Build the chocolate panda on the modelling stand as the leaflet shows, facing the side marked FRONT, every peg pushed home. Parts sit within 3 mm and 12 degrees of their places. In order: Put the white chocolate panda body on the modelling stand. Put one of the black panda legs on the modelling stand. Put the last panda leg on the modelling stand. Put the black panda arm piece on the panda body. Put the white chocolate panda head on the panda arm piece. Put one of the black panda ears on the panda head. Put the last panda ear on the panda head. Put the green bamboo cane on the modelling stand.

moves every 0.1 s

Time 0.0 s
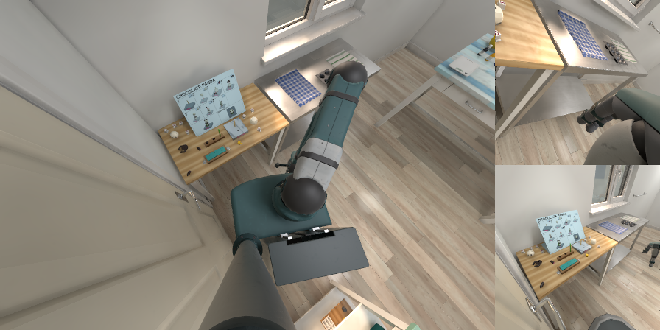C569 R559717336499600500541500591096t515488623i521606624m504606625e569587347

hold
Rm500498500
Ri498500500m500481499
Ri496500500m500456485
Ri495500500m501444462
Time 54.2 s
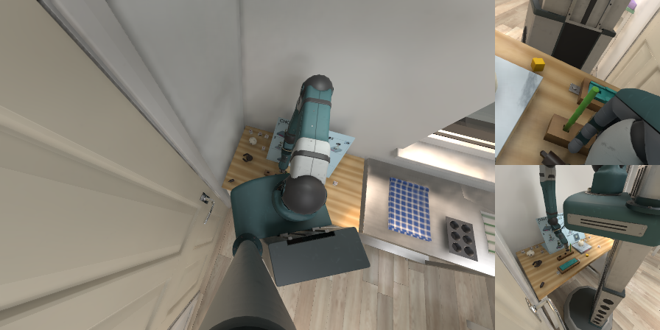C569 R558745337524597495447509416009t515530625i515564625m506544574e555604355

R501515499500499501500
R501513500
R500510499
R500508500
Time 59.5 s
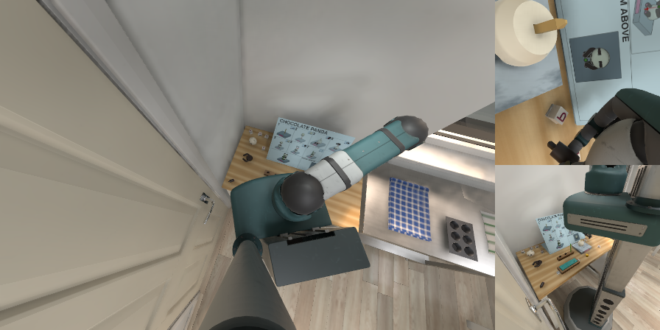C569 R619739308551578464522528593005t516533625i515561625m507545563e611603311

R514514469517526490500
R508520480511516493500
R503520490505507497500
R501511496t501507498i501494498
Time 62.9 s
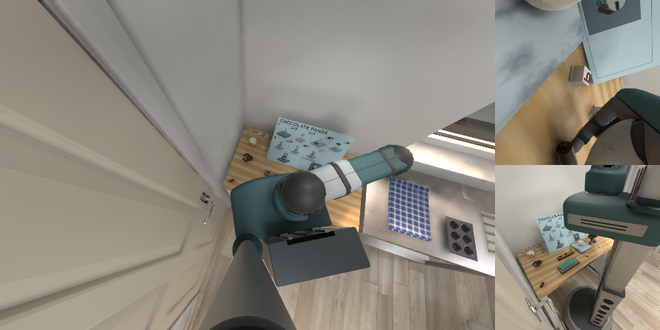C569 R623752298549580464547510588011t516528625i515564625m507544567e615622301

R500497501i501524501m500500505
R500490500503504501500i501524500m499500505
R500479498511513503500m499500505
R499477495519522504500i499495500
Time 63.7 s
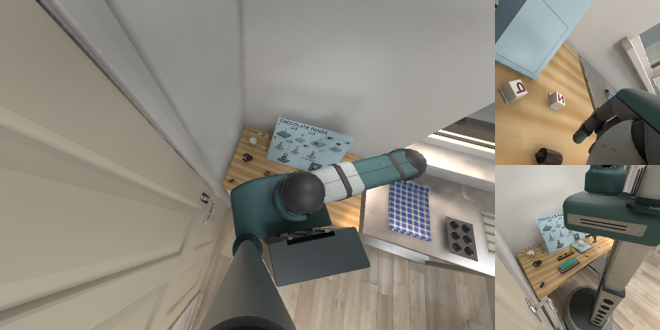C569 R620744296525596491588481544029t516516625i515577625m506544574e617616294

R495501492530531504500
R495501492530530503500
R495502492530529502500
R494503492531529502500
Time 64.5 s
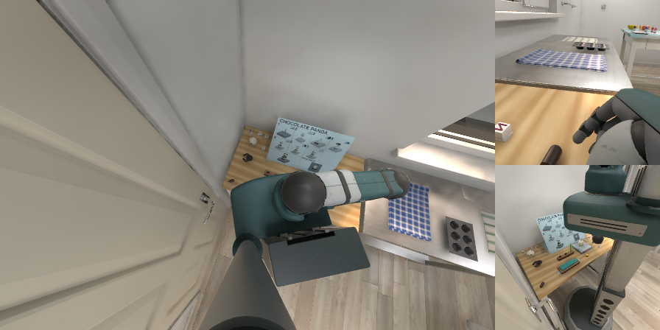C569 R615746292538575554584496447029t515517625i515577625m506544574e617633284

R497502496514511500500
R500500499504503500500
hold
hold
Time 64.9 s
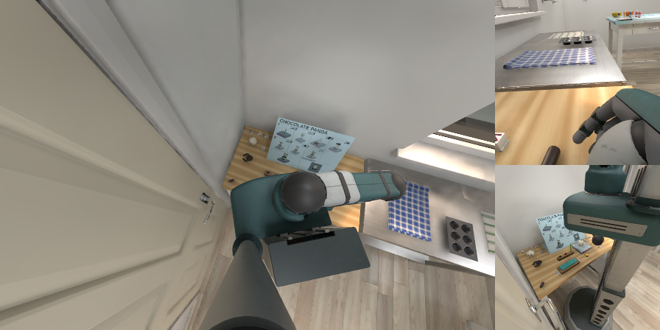C569 R615746292541571558581500442029t515517625i515577625m506544574e616636283

R506504504498497501500t500503500i500497500
R511509508496495502500t501507499i501493499m500500498
R512510510496495502500t500501500i500499500m500500501
R511509509497496502500t500498500i500502500m500500501
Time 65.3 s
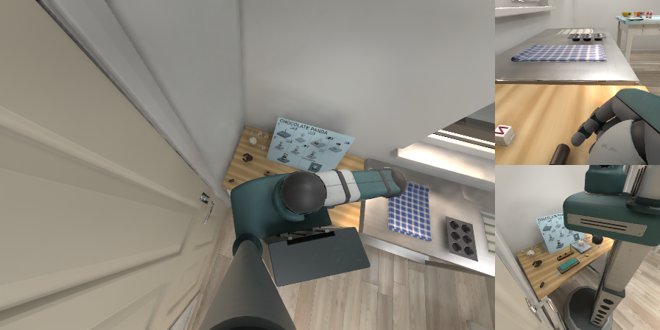C569 R619749295537574557584500446022t515521624i516573625m506544573e616635285

R508507507498497502500
R505506505499498501500t500498500
R503505504499498500500
R502505503
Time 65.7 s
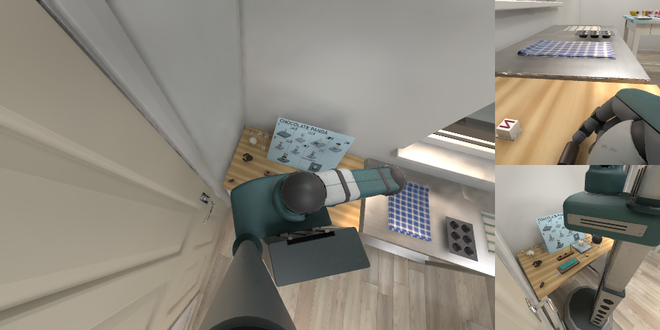C569 R621752297533576556586500449028t515517624i515576625m506544574e616635287

R502503502
hold
hold
R500501500499500499500t499505500i500496500
R500502500499499498500
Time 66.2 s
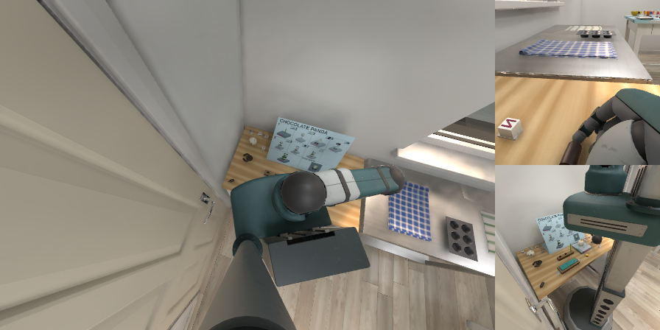C569 R622752298533575557587499450027t516518624i515576625m506544574e615635287

Ri500496500
Rt498505500i500496500
Ri500496500
Ri500496500
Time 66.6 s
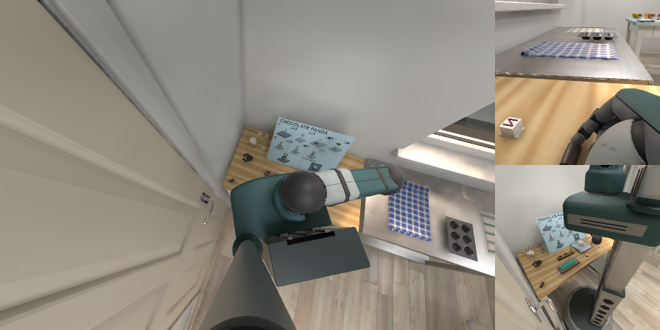C569 R621752298534575557587498451022t518521625i516572625m506544574e615635288

Rt498502500i500499500
Rt498505499i500496499m500500497
hold
Rt498507499i500495499m500500497
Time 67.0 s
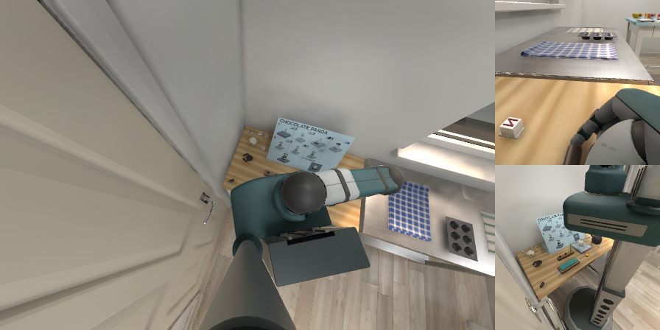C569 R622752298534575557587498451019t518522624i516569625m506544572e615636288

Rm500500497
Ri500498500m500500497
Rt497504499i500497500m500500497
Rm500500497
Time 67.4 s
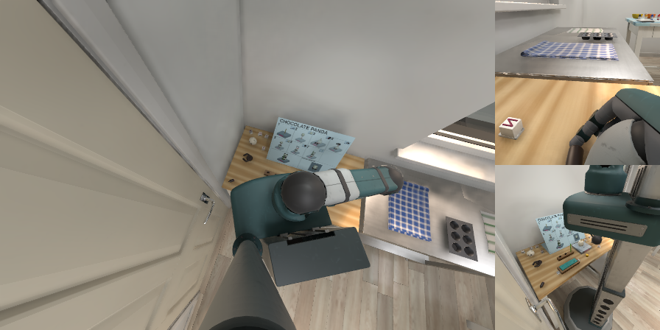C569 R622752298534575556587498450015t518525624i516567625m506544568e615636287

Rt497505499
R500499499i500497499
R500497499
R500494499t499503500
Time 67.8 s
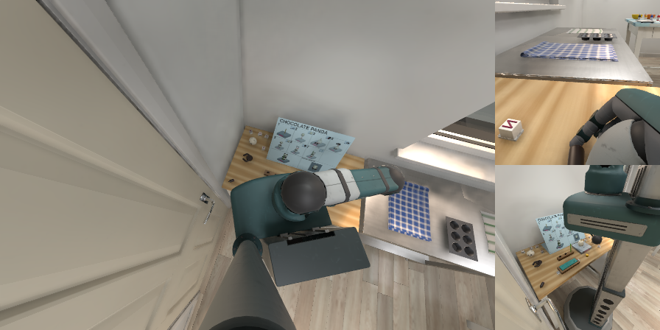C569 R622751298534575556587498450014t515526624i516566625m506544567e615635287

R500491499t501502500i500498500
R500488500t500501500m500500501
R500488500t500501500i500499501
R500492500t499503501m500500508
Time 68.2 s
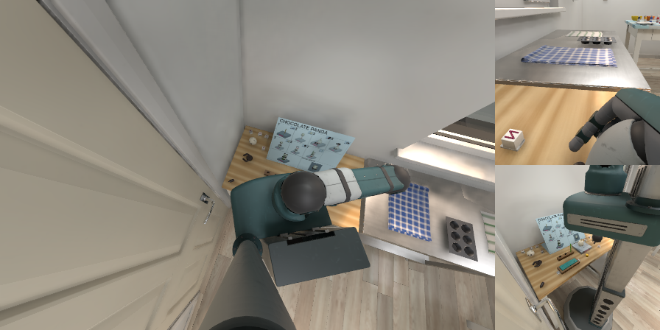C569 R622747298534575556587498450011t516528624i516565625m506544567e616631287

R500497500i500497501m500500507
Rt500504500i500496500
Rt500505500i500495500
Rt500505500i500494500
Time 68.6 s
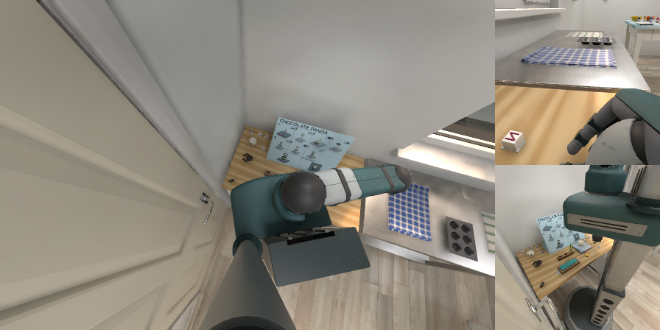C569 R622746298534575556587498450004t515533624i516560626m506543574e617630287

Rt500504500i500495500
Rt500505500i501494500
Rt500505500i501494500
Rt500501500i501497500
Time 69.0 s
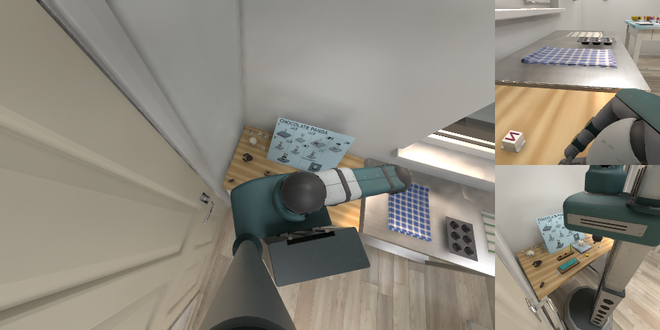C569 R622746298534575556587498450000t515538625i516554626m506544574e617630287

R502494499494497507500t500489500i499511499
R505486497486492517500i499513500
R506489495480486524500t500491500
R507497493479482529500i499505500
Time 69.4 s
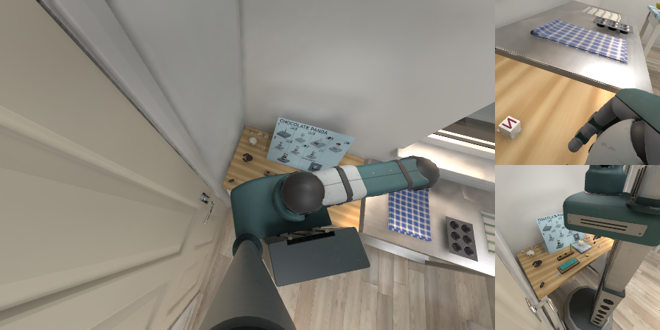C569 R622744295505591541592512463012t515528625i516565626m506544574e619613287

R507501492480479531500
R508500491483477533500
R508499490486476534500
R506500490490475534500
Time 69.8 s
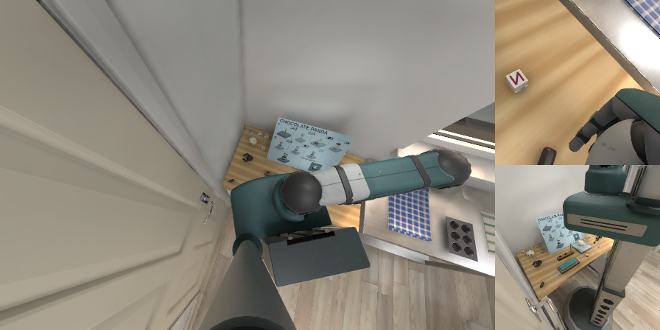C569 R623745291452587512586549487012t515527625i515566625m506544574e619597284

R505503490494475534500
R504506491498475534500
R502504494500482525500
R501501498500493511500
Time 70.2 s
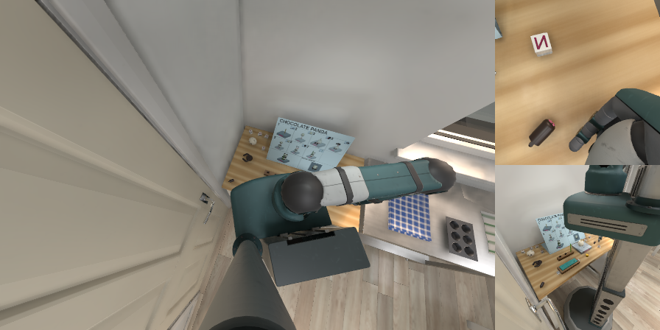C569 R623746287421561491560579507012t515527625i515566625m506544574e619606282

hold
R499500500500500500500
R499500501500499500500t500499500i500502500
R497497503503492492500
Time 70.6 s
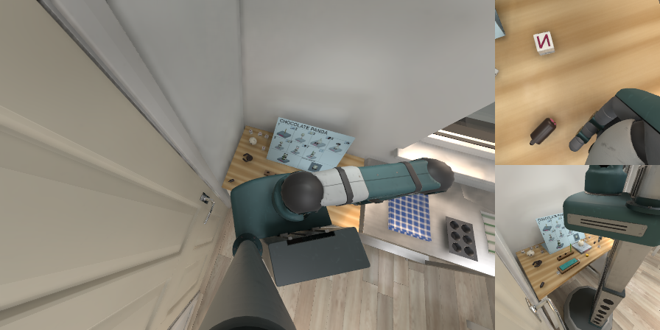C569 R623745287421560490560580508012t515527625i515566625m506544574e620607282

R494493505506481481500
R491490506506474474500
R490491506505473472500
R491493505503473472500
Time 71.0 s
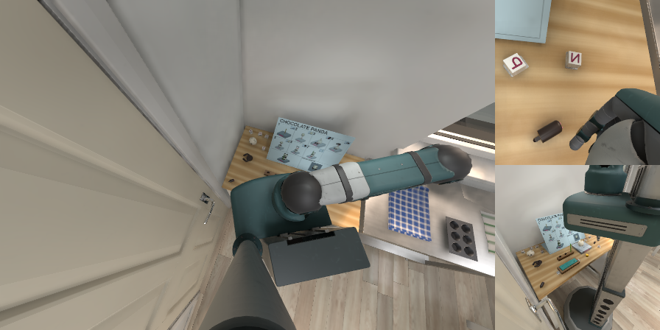C569 R621743289458586472576550541014t515527625i515567625m506544574e618595286

R492496506501472472500
R492499507499472472500
R491501508497473472500
R490503509496474471500
